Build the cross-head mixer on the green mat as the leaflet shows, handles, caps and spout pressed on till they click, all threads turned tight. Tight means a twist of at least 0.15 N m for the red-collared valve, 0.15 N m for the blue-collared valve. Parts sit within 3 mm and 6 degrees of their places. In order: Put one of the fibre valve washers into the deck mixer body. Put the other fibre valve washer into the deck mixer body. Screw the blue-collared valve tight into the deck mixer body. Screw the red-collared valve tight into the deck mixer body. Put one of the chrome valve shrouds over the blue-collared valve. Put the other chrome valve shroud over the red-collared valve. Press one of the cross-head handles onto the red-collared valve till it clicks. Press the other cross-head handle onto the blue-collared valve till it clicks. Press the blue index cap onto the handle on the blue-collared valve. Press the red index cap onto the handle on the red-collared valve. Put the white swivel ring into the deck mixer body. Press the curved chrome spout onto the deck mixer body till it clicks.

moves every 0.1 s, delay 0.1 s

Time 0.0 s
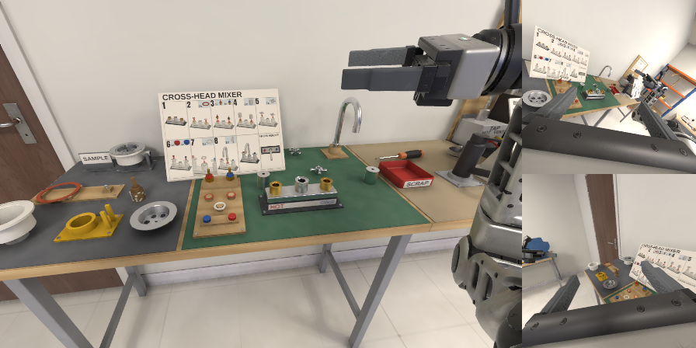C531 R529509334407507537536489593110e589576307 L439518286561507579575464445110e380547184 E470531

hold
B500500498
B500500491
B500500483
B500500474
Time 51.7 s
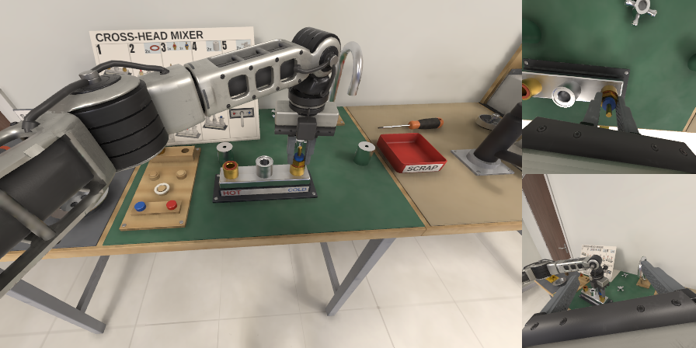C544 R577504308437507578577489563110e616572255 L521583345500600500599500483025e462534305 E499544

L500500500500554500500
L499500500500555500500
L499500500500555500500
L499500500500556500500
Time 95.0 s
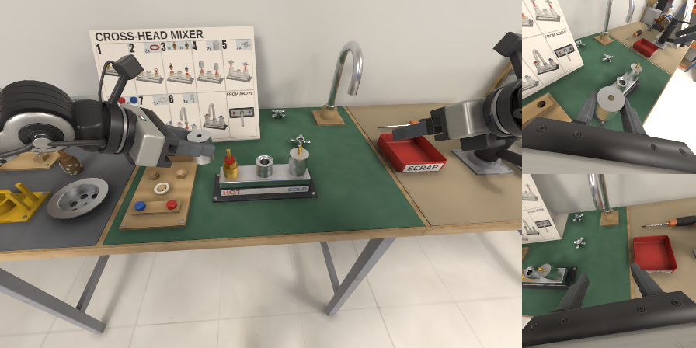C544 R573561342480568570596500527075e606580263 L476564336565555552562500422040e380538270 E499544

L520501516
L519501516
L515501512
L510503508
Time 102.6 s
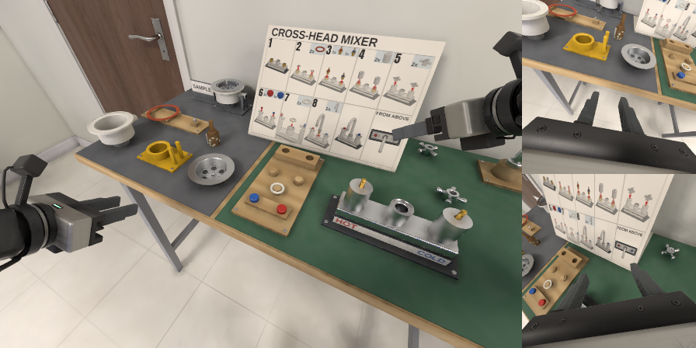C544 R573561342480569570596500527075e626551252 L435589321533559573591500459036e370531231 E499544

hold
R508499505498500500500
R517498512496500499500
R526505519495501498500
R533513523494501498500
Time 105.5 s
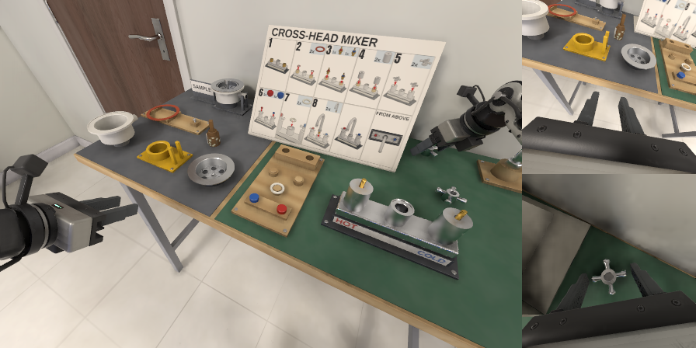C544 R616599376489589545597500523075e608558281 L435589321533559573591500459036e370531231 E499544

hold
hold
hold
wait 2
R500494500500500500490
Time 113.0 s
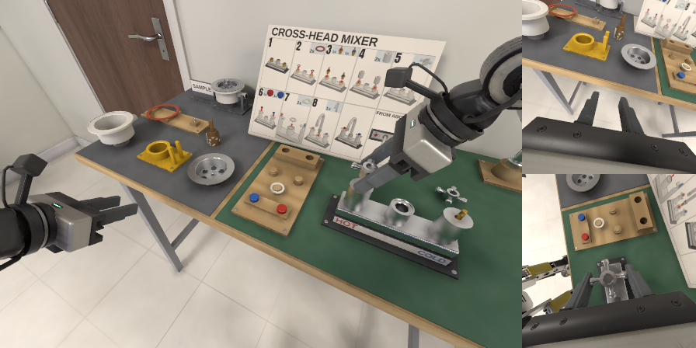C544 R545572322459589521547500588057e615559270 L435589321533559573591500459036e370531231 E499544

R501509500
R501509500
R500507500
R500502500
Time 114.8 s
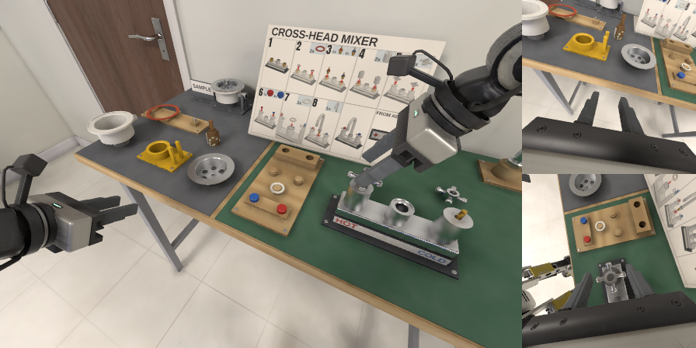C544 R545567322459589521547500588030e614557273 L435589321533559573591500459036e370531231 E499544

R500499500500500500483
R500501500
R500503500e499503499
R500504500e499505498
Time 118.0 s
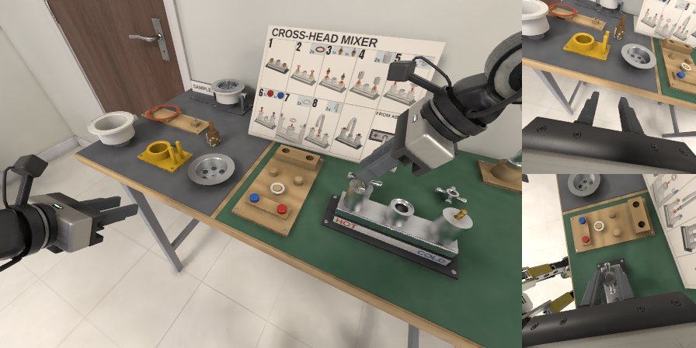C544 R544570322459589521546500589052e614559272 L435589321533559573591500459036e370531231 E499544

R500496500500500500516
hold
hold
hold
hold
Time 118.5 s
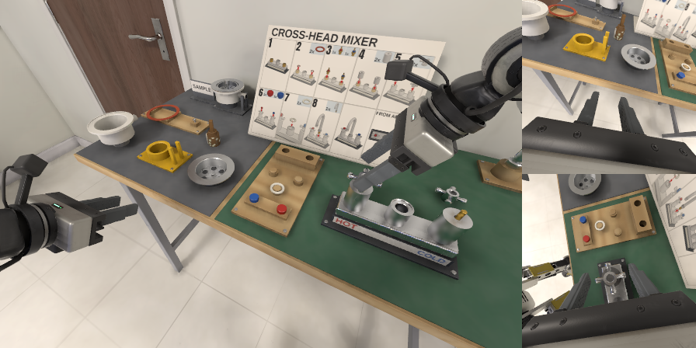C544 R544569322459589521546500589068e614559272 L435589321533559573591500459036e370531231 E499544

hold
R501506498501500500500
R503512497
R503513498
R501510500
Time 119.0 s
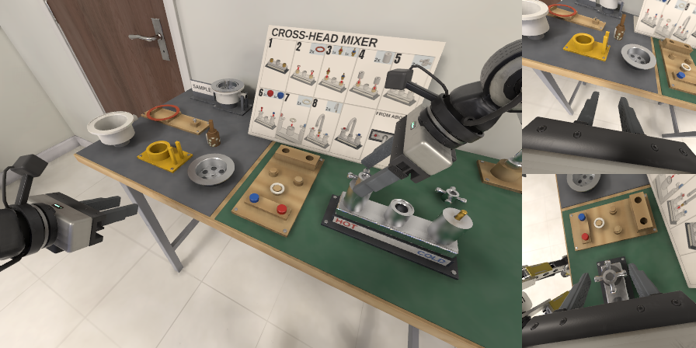C544 R545572322459589522547500588068e615559270 L435589321533559573591500459036e370531231 E499544

R500506500
hold
hold
R500500500500500500483
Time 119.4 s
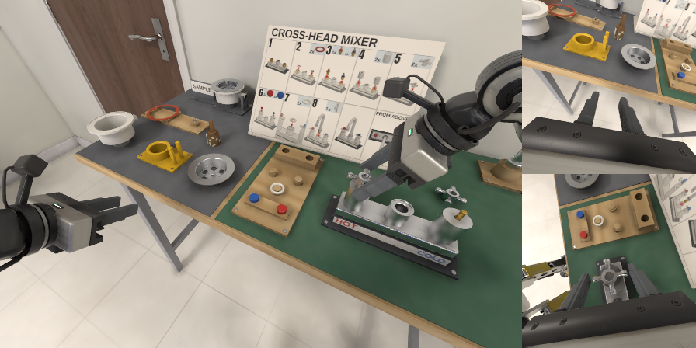C544 R545574322459589522546500589068e616560268 L435589321533559573591500459036e370531231 E499544

hold
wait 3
R500499500
R500498500500501500490
hold
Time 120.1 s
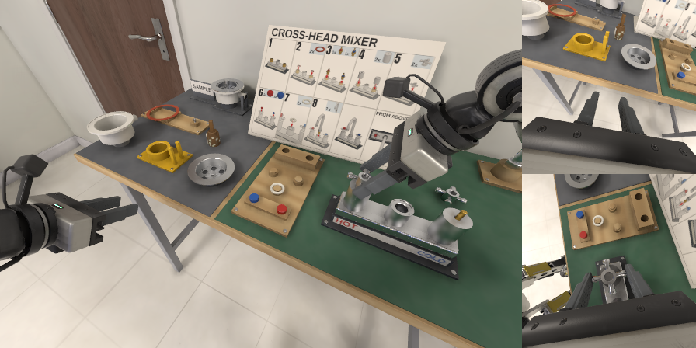C544 R545574322459589522547500588057e616560268 L435589321533559573591500459036e370531231 E499544

R500498500500501500500
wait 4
R500500500500500500500
hold
hold
hold
R500500500500500500515
hold
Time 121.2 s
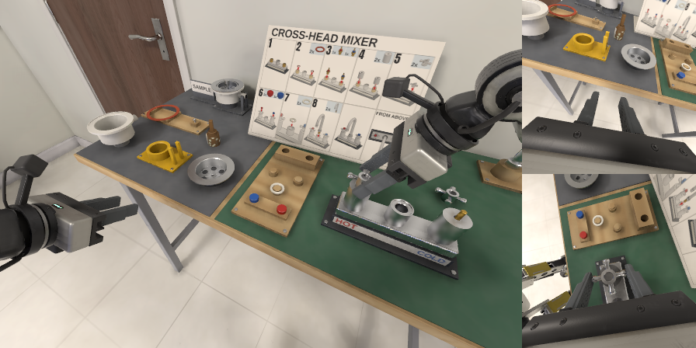C544 R545574322459589522547500588058e616560268 L435589321533559573591500459036e370531231 E499544

hold
hold
R502496498
R506486496500501500500
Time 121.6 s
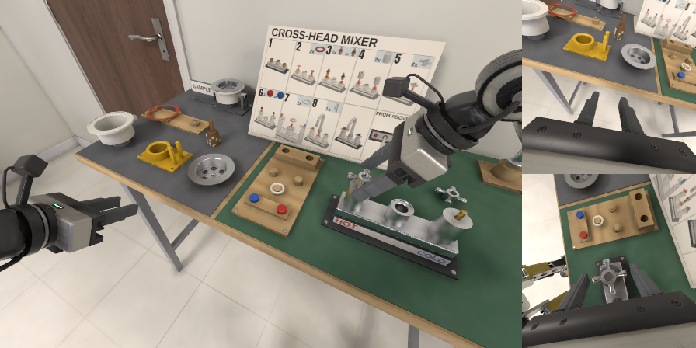C544 R546574321459589522547500588072e616560268 L435589321533559573591500459036e370531231 E499544

R511477494
R513473493
R513473493
R511478494
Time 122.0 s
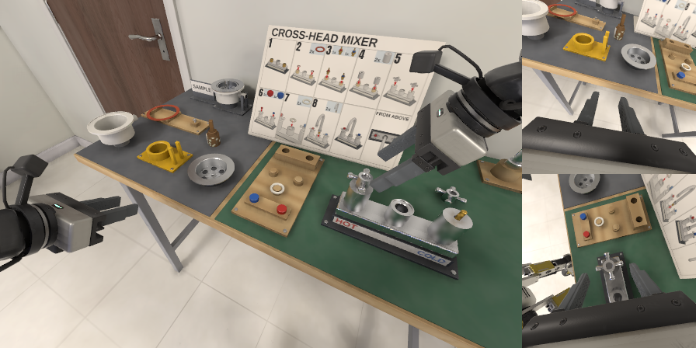C544 R550564319459589522547499588072e618556268 L435589321533559573591500459036e370531231 E499544

R507486496
R503494498
R501499500
hold
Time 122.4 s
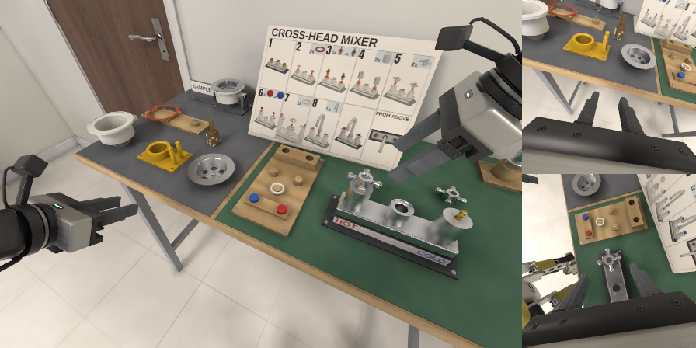C544 R553559317459589522547500588072e620552267 L435589321533559573591500459036e370531231 E499544

hold
B500500498
B498500488
B495500474
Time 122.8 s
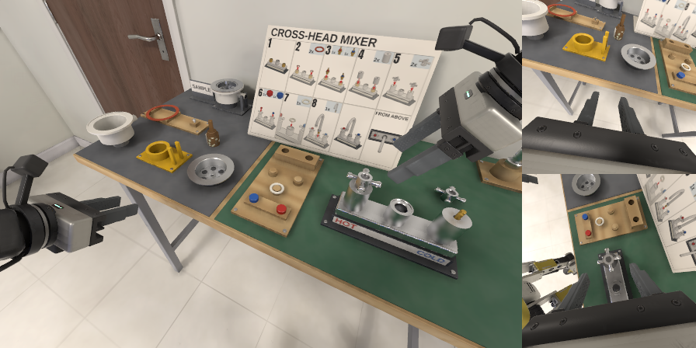C544 R553559318460589522547500588072e620552267 L435589321533559573591500459036e370531231 E499544

R501500499 L501500500 B493500459
B491500447
B489501438
L501499500 B488501432
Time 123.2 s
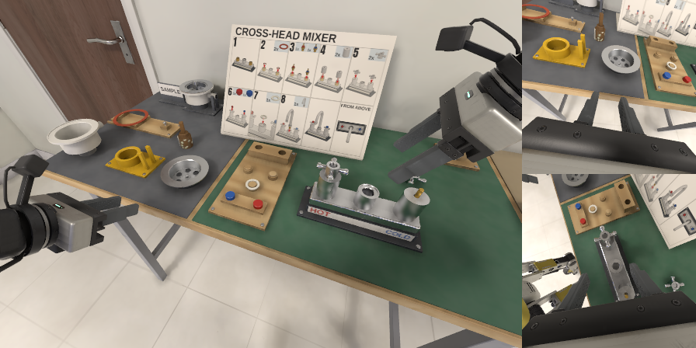C544 R553559317459589522547500588072e618552270 L435589321533559573591500458036e370532229 E499544

R500500499500501500500 B487501430
B488501432
L500500500 B489501437
B490500444
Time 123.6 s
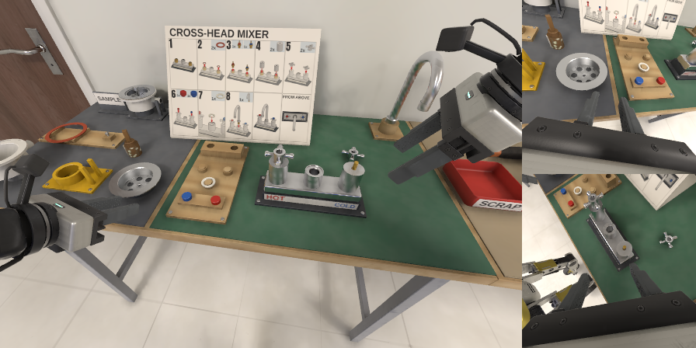C544 R553559317460589523548500588072e620552267 L435589321533559573591500459036e370532232 E499544

B492500455
B495500470
R499500501 L499500500 B498500485
R498500501500499500500 L498500499
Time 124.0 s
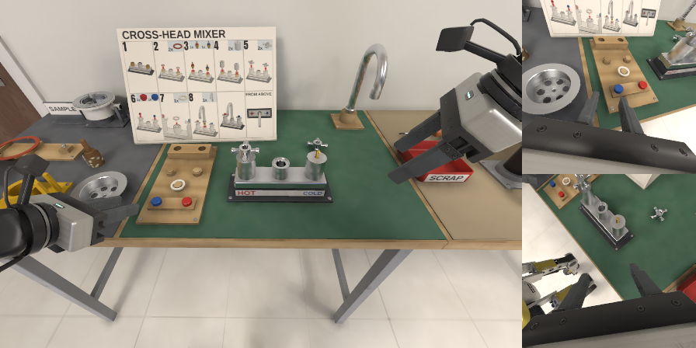C544 R553559317460589523548500588072e620552267 L435589321533560573591500459036e370532232 E499544

L499500499
hold
hold
R500500502500501500500
R497499512501507500500
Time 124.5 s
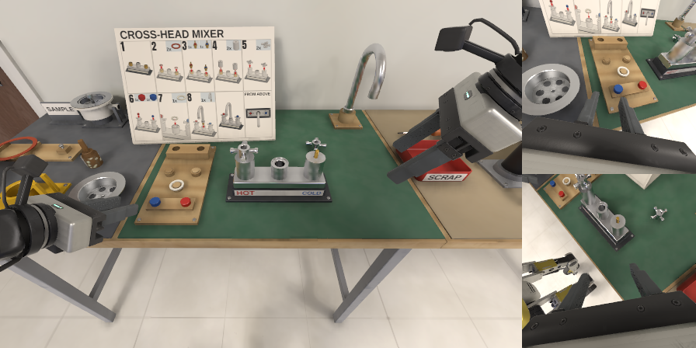C544 R553559317459589522547500588072e620553267 L435589321533559573591500459036e370531231 E499544

R493499524502514501503
R490506537502521501500
R489514547503525502500
R488518550504527502500
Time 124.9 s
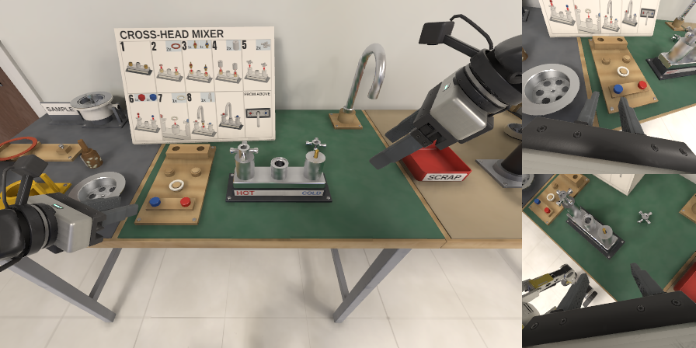C544 R550560328464588532564499577075e615554273 L435589321533559573591500459036e370531231 E499544

R488519550504528501500
R488519549504528501500
R488521548504528502500
R489524546504528502500
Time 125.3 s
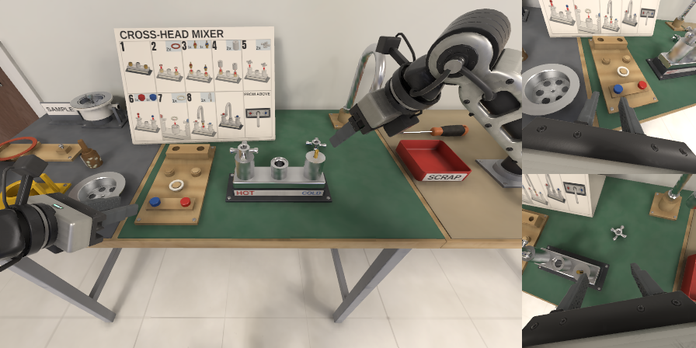C544 R544569352481585550592497540075e601560287 L435589321533559573591500459036e370531231 E499544

R490527544504528501500
R491531541504527501500
R492534537504527501500
R496533530504524501500e472506511
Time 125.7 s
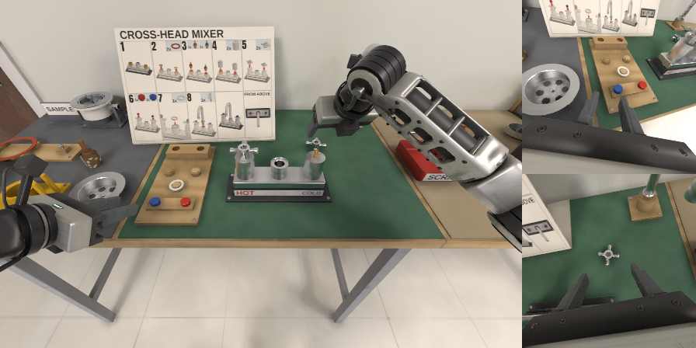C544 R540582371502582557600499499075e586564294 L435589321533559573591500459036e370531231 E499544

R498528521504519501500e483498509
R500517511502511501500e492497505
hold
hold
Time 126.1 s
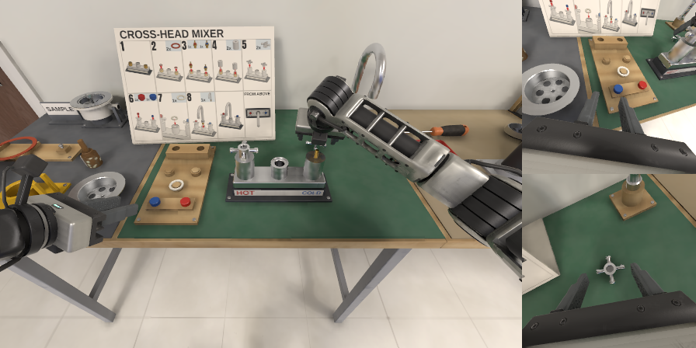C544 R539591379515580558597500475075e581564297 L435589321533559573591500459036e370531231 E499544

hold
R502507504e501497501
R503513508e502494502
R503515508e500498501
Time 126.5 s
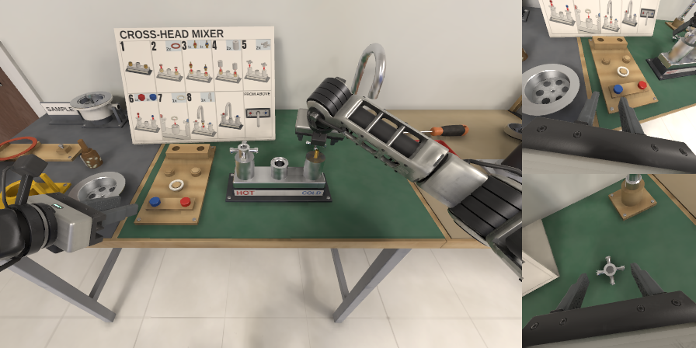C544 R539593379514580558597500476075e581563297 L435589321533559573591500459036e370531231 E499544

R502513507e498501500
R501509504
R500504501
hold
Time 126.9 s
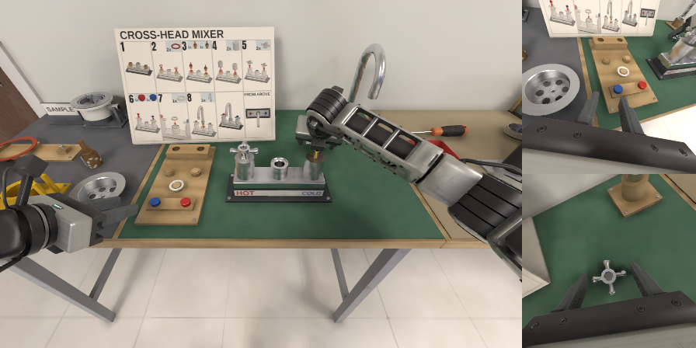C544 R540598382515580558597500476075e581563297 L435589321533559573591500459036e370531231 E499544

R500500500
R500500500500500500476
hold
hold
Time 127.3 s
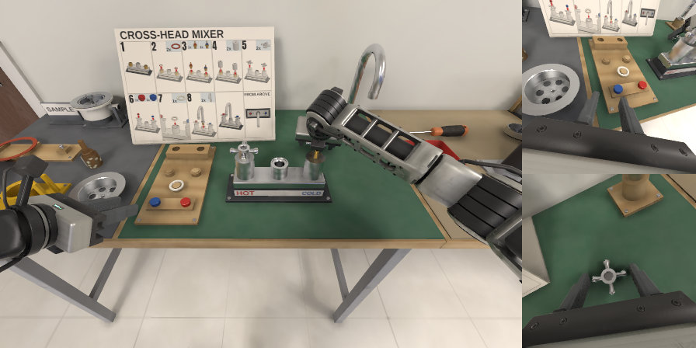C544 R540599382514580558597500476057e581563297 L435589321533559573591500459036e370531231 E499544

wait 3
R500495500500500500490
R500487499
R498475491500498500500
R495466481500495500500
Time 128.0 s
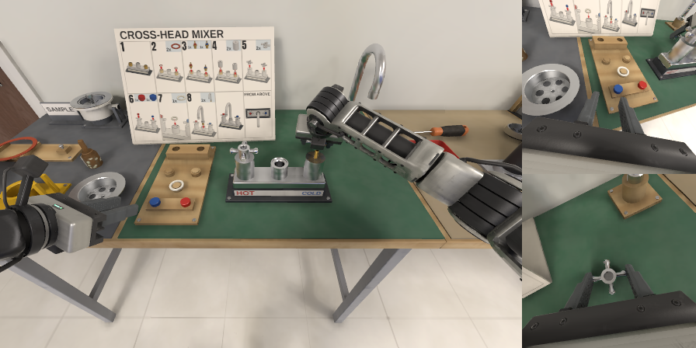C544 R540596382514580558597500476057e581562298 L435589321533559573591500459036e370531231 E499544

R492464470500494500500
R490466463500493500500
R489469459500493499500
R488470457499493500500 L501500500
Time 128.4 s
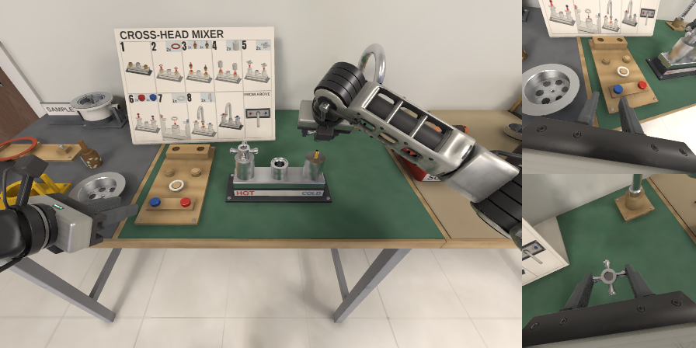C544 R537581370509579560599500485057e587559296 L435589321533559573591500459036e370531231 E499544

R488471456499493500500e513482500 L507499503500502500500
R489474458500493500500e515472501 L513499506500504500500
R491483465499494500500e511480500 L515500507500504500500
R493493474499496500500e503492500 L513501506500504500500
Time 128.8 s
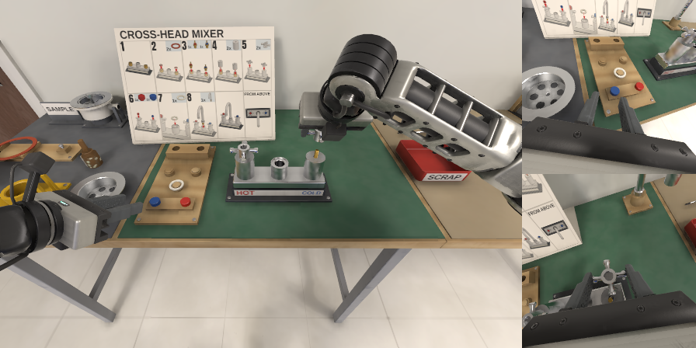C544 R531568351503579561600500495057e593551296 L438589322535559572590500456036e370533234 E499544

R496498486499498500500 L507501504
L502500501
hold
hold
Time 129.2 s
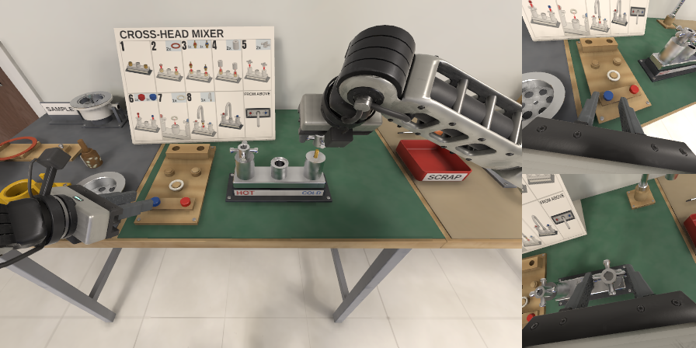C544 R530566344500580560600500499057e594549295 L441589324538559571588500453036e370535237 E499544

hold
R500501500
R499503500
R500505499
R500505500
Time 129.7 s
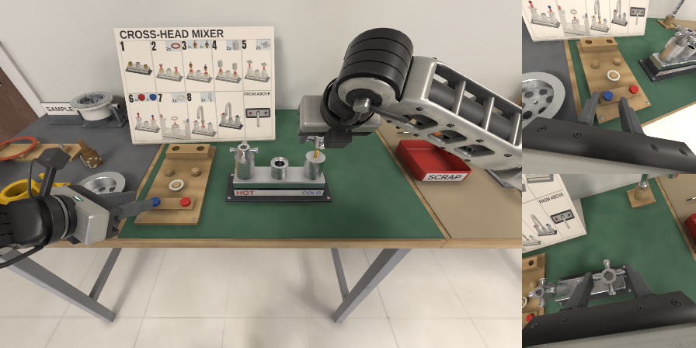C544 R529567344500580560600500499057e594550295 L441589323538559571588500453036e370535237 E499544

R500505500
R500506500
R500507500
R500509500
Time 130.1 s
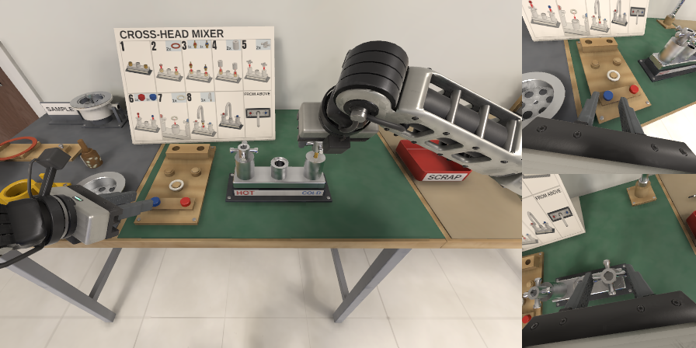C544 R529570344500580560600500499057e595551295 L441589323538559571588500453036e370535237 E499544

R500509500
hold
R500502500
R500500500
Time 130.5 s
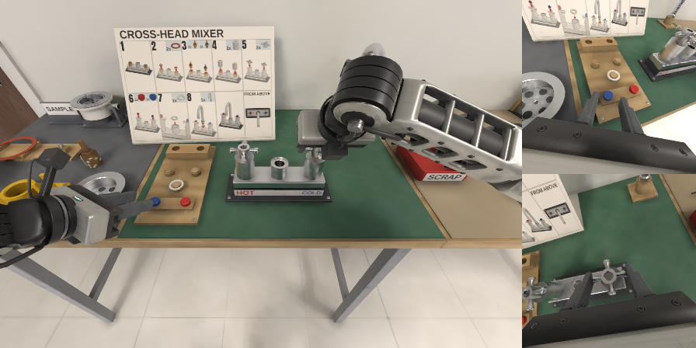C544 R529573344500580560600500499057e595553294 L441589323538559571588500453036e370535237 E499544

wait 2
R500501500
R500502500500500500511
R500502500
hold
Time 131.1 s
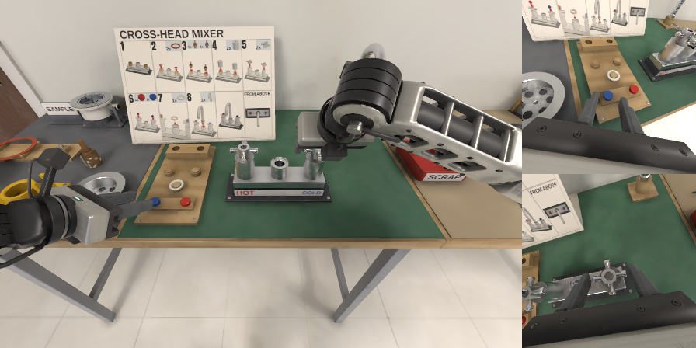C544 R529573344500580560600500499068e595553294 L441589323538559571588500453036e370535237 E499544

hold
R500499500
R500493501
R500486501
R500486501
